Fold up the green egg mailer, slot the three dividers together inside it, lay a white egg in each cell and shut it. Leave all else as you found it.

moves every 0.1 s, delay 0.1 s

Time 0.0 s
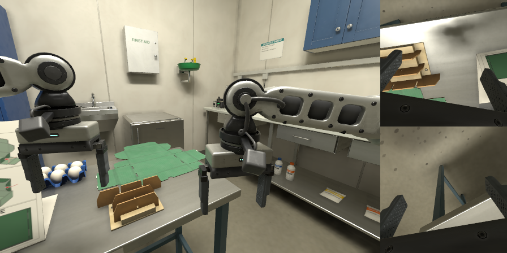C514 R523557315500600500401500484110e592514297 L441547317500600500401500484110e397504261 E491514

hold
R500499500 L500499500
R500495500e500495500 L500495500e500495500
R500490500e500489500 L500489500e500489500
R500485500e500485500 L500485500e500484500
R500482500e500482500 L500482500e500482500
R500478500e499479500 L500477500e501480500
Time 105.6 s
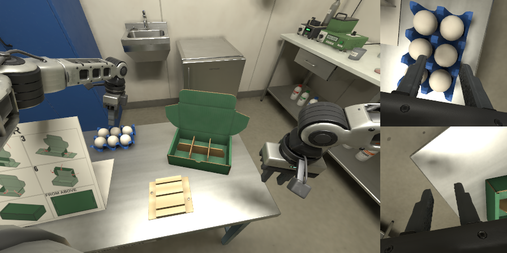C545 R556597298501600504402500519030e615518262 L421607367472593475487523597047e418533315 E516545

L500505500
L500511500
L500517500
L499520500
L498519499500499501500
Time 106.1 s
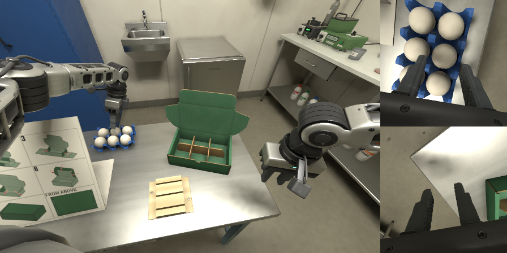C545 R556597298501600504402500520030e615518262 L421612367472593474487523597047e419535315 E516545

L498515499
L498512498
L497511497
L497507498
L498503499
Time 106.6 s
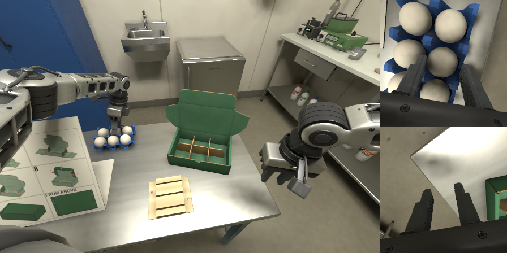C545 R556597298501600504402500520030e615518262 L420620366472592474486523596047e421540315 E516545

hold
L500501500500500500497
hold
L500501501501500500497
hold
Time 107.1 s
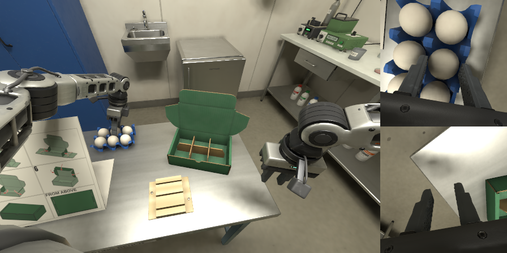C545 R556597298501600504402500520030e615518262 L419620366472592474486522596043e420541315 E516545

L500501501500501500497
hold
L500499500
L501492501
L501482502
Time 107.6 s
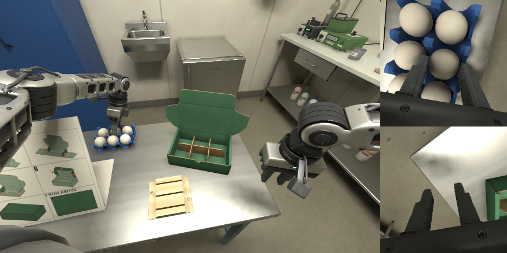C545 R557597298501600504402500520030e615518261 L419619366472592474487523596042e420540315 E516545

L501472501e492482499
L501467499501499499500e488478498
L507470497502496499500
L515477497503492498500
L524486496505488497500
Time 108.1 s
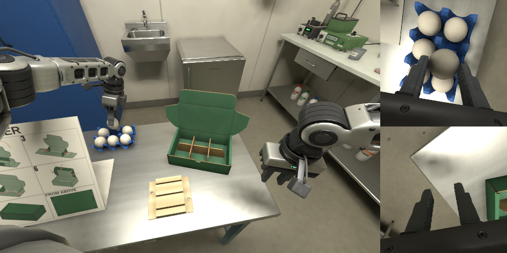C545 R556597298501600504402500520030e615518262 L423604365475594476481520596042e414530314 E516545

L530493495507485496500
L534496495508484496500
L535497495508484496500
L535497495508484495500e495495498
L535497495508484495500e497494497
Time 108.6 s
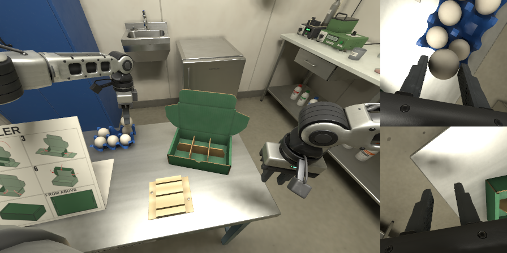C545 R556597298501600504402500520030e615518262 L439601363487598484457509590042e411529312 E516545

L534497495508483496500
L534499494508483496500
L534499495508484495500
L534500495508484495500
L535500495508484496500
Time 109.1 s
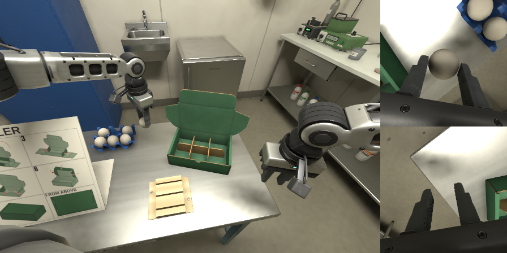C545 R556597298501600504402500520030e615518262 L460600360499600499430500571042e411527312 E516545

L535501494508483496500e507499504
L535502494508483495500e509498505
L535503495508484495500e511500506
L534503495508484496500e514500507
L534503494508483496500
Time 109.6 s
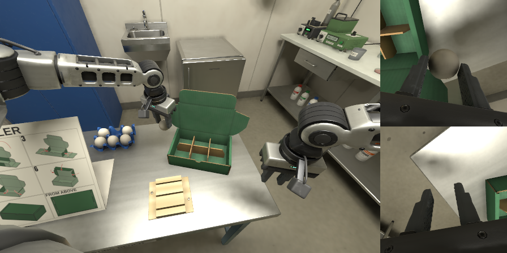C545 R557597298501600504402500520030e615518262 L480602357505599515411497546042e417527315 E516545

L534502495509483495500
L533503495508484495500
L527502496506487496500
L520501497505491498500
L510500498503495499500
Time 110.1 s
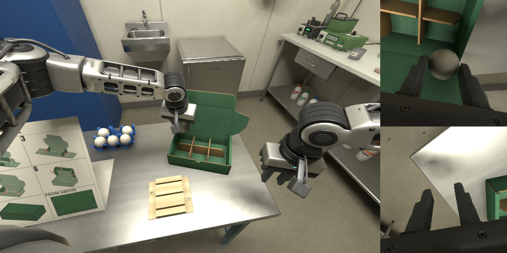C545 R556597298501600504402500520030e614518262 L496603354506595530402499521042e426529319 E516545

hold
hold
hold
hold
L501508500
L502516500
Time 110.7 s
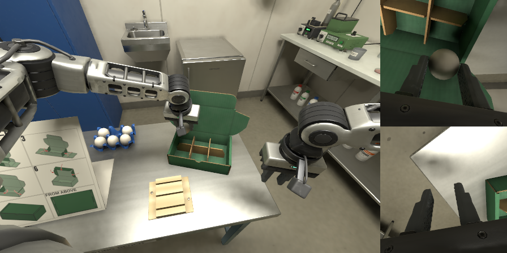C545 R556597298501600504402500520030e615518262 L496603354506595531402499519042e427530319 E516545

L502521500e505508501
L502523500e506509501
L503519500e506509501
L504512499e505505501
L506506499
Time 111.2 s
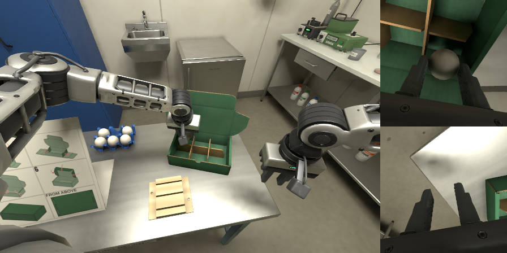C545 R557598298501600504402500520030e615518262 L497614354505595531402499520042e430534319 E516545

L506503499
L501501500
L495500501
L492500501
L493501501
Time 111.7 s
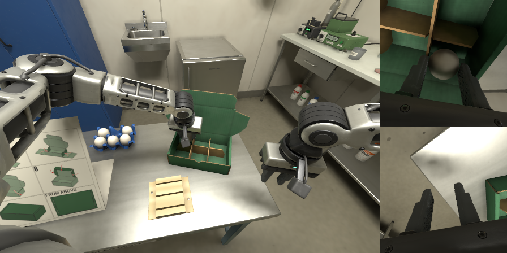C545 R556597298501600504402500520030e615518262 L498615354506595531402499519042e430535319 E516545

L496506501
L499511500
L502512499
L503510500
L501505500
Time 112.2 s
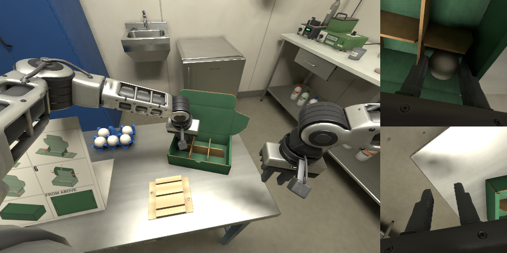C545 R556597298501600504402500520030e615518262 L497620354506595531402499520042e431538319 E516545

hold
hold
hold
L500501500500500500504
hold
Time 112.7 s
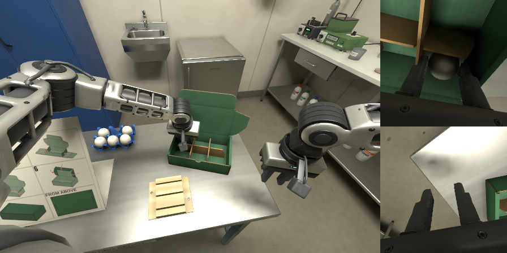C545 R556597298501600504402500520030e615518262 L497621354506595531402499519044e431538319 E516545

hold
hold
L500495500
L501487500
L500480500
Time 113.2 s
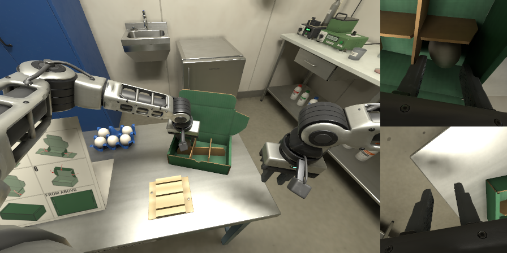C545 R556597298501600504402500520030e615518262 L497618354506595531402499520046e431537319 E516545

L498475500499500500500
L488475499497498500500e488483498
L472481498493496500500
L458488498490495500500
L452492498489494500500
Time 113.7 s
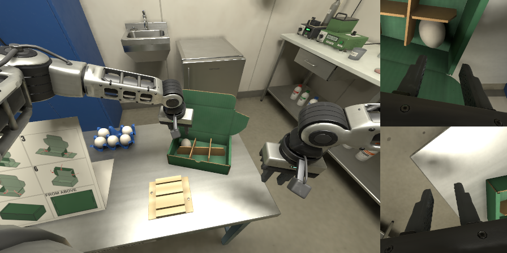C545 R556597298501600504402500520030e615518262 L486607354504597522401501515046e420530316 E516545

L451494500488493501500
L452496503488493501500
L453497507488493501507
L453498509488493501500e486497492
L454500513488493500500e492499494
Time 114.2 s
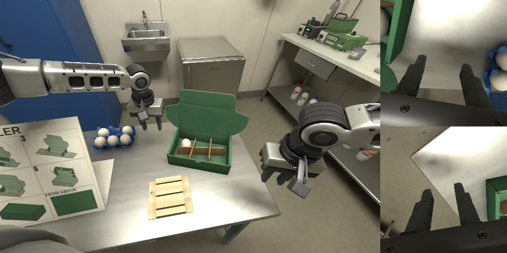C545 R557597298501600504402500520030e615518262 L459604356502600500400502501053e407529309 E516545

L455501517488494500500e498503498
L455502519488494501500e506505503
L457503522489494501500e516507511
L462503521490494501500
L470502517493495501500
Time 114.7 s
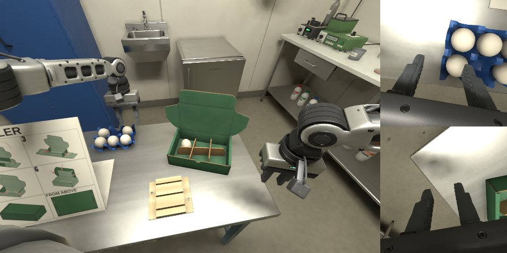C545 R556598298501600504402500520030e615518262 L436606366503598478401501489053e412533312 E516545

L482501510496497501500
L492501505
hold
L500500500
hold
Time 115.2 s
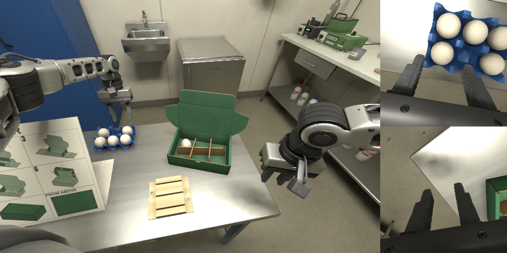C545 R556598298501600504402500520030e615518262 L431606369503597475401500486053e417535314 E516545

hold
L500506500
L500514499
L501521498
L500524497
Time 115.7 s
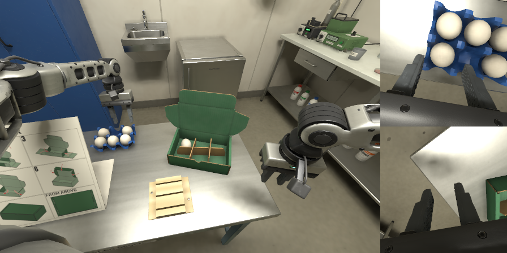C545 R556598298501600504402500520030e615518262 L431610369503597475401500486053e417536314 E516545

L500523497
L500520498
L501512499
L500505500
hold
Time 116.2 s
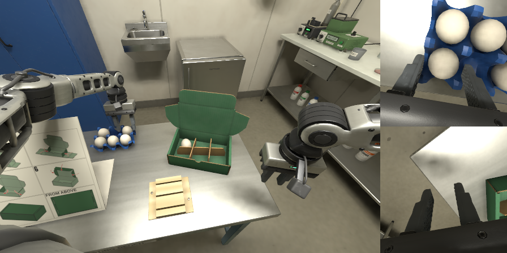C545 R556598298501600504402500520030e615518262 L431620368503597475401500486053e419542314 E516545

L500500500
L501500500500500500497
L500500500
L500500500500500500497
hold
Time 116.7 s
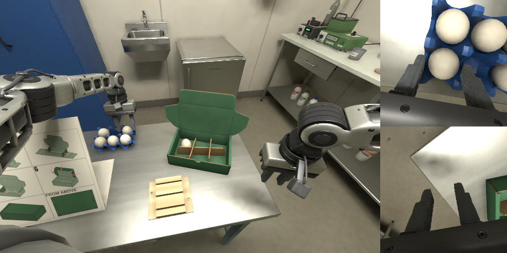C545 R556598298501600504402500520030e615518262 L431620368503597475401500486047e419542315 E516545

L500500500500500500497
hold
L500500500500500500497
hold
L500500500500500500497
hold
L500498500
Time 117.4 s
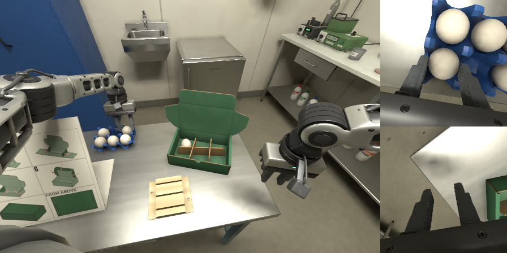C545 R556598298501600504402500520030e615518262 L431620368503597475401500486042e419542315 E516545

L500491500
L500482500
L500473500
L502468499e490480498
L509471496501501500500
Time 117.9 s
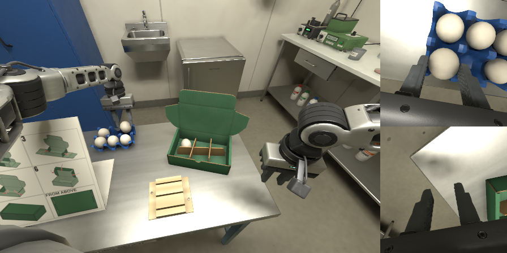C545 R556598298501600504402500520030e615518262 L432609367503597475401500486042e415536314 E516545

L519477492503502500500
L532485487505503500500
L542492482507504499500
L547496480508505499500
L548498480508505500500e500492501
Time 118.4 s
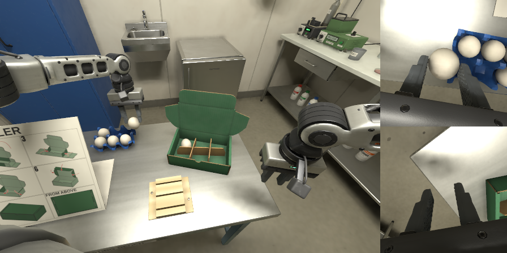C545 R556598298501600504402500520030e615518262 L450602360502599486400501493042e408530310 E516545

L548498481508505500500
L549497482508505499500
L549498485508504499500
L549499487508504499500
L550500489508505499500e528496513
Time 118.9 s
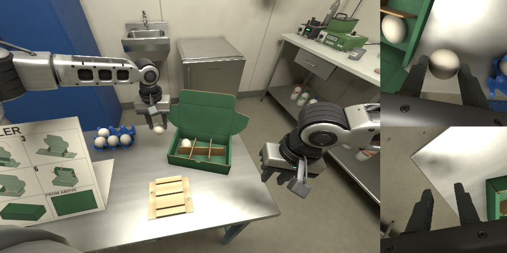C545 R556597298501600504402500520030e615518262 L474601351502600500400502501042e413528313 E516545

L550500491508505500500
L551501494508505500500
L552502497508505499500
L552502499508505499500
L552502499509505499500e545500507
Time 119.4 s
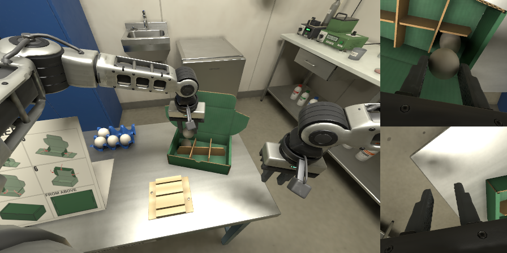C545 R556597298501600504402500520030e615518262 L505602348503599517401501512042e436528321 E516545

L552502499509505500500
L550502500508504500500
L541502500506503499500
L529501500505503499500
L515500500
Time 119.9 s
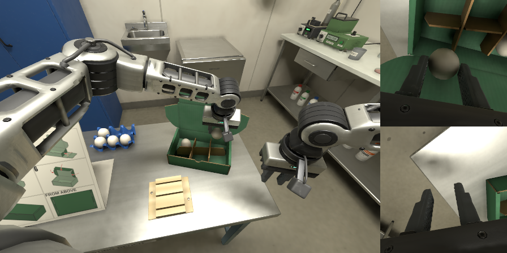C545 R556597298501600504402500520030e614518262 L528603348505596529402500518042e455529322 E516545

hold
hold
hold
hold
L499508501
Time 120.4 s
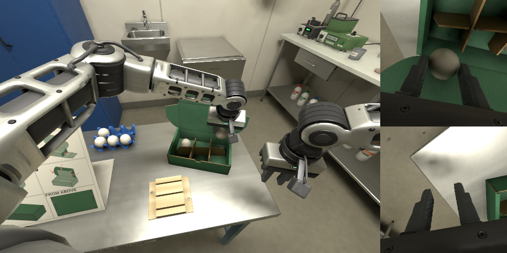C545 R556597298501600504402500520030e615518262 L531603348506595530402500519042e459530321 E516545

L499516501
L500522501501501500500e504509499
L500524501e506510499
L501520501500500500500
L502515500
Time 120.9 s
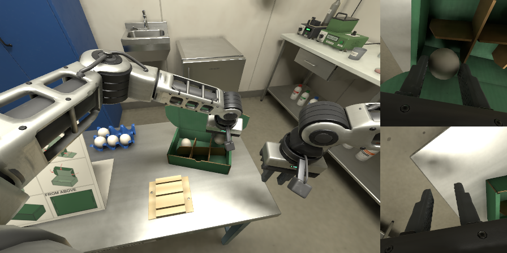C545 R556597298501600504402500520030e615518262 L530612348506595531402499520042e460533321 E516545

L501512500
L499512500
L498511500
L498509500
L499505500
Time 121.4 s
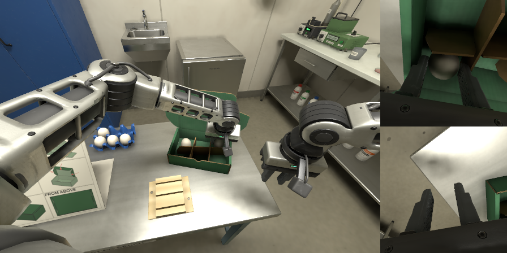C545 R556597298501600504402500520030e615518261 L530619348506595530402500520042e462539320 E516545

L500502500
hold
L500500500
L500500500500500500504
hold
L500499500
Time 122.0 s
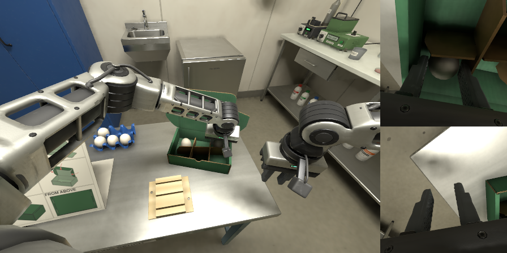C545 R556597298501600504402500520030e615518261 L530620348506595531402500520044e462539320 E516545

L500492500
L499483500
L498475500
L493473501499499500500e490481503
L476480504497498500500
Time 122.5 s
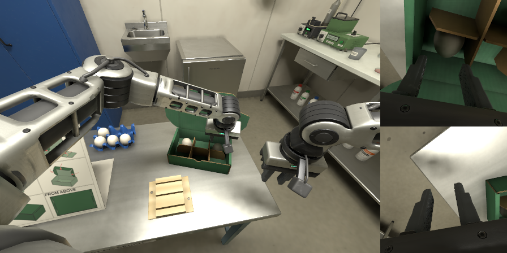C545 R556597298501600504402500520030e615518261 L530613348506595531402500520046e460535321 E516545

L459490506496497500500
L449495507495496500500
L447497506495496501500e456493498
L448497506495496501500e457492495
L448497507495496500500e457495492
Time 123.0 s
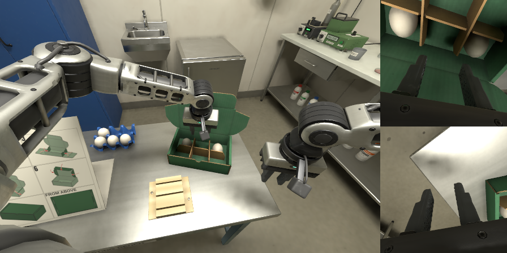C545 R557597298501600504402500520030e615518261 L508607351504597524401501514046e440530321 E516545

L447498507495496500500e458497490
L447498507495496501500e460497488
L447498507495496501500e464499486
L447498507495496500507e465499484
L447499507495495500500e469499484
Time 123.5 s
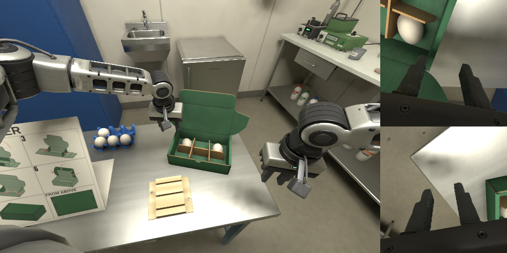C545 R556597298501600504402500520030e615518262 L479606355502599515400501506046e417528315 E516545

L447499507495495501500e472500483
L447499507495496501500e475500484
L447500507495496500500e478500484
L447500507495496500500e481501486
L447501506495496501500e485502488
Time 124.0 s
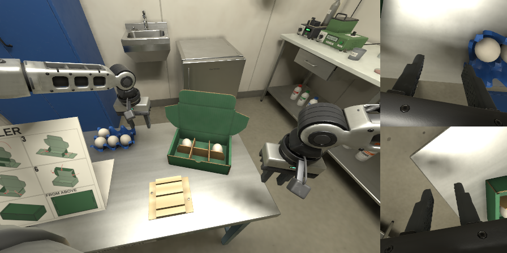C545 R556598298501600504402500520030e615518262 L449606359502600506400502498053e402528305 E516545

L448501507495496501500e489501490
L448500507495496501500e492501492
L447500506495496501500e494502495
L449501506495496500500e498503498
L459500506496496500500
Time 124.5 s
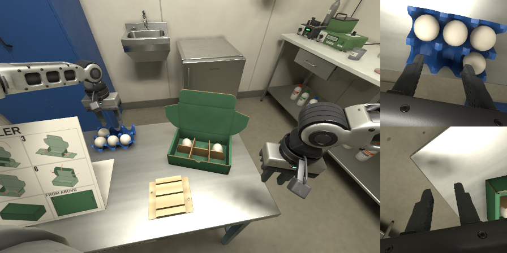C545 R556597298501600504402500520030e615518262 L417605363501600495401500489053e396529300 E516545

L471500504
L485500502499499501500
hold
hold
hold
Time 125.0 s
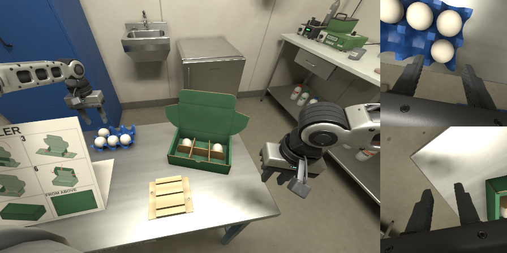C545 R556597298501600504402500520030e615518262 L406606364501600491401500486053e396530300 E516545

L500507501
L500514500
L500521500
L500524500
L501524500
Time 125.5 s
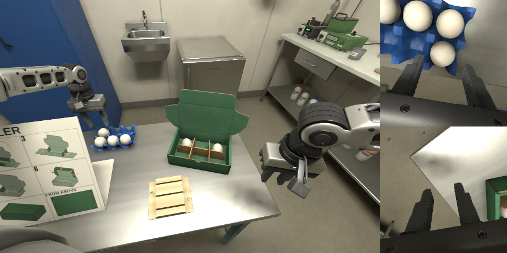C545 R556597298501600504402500520030e615518262 L406613364501600491401499486053e398533302 E516545

L500520499
L500512500
L500504500
L500501500
L500500500500500500497
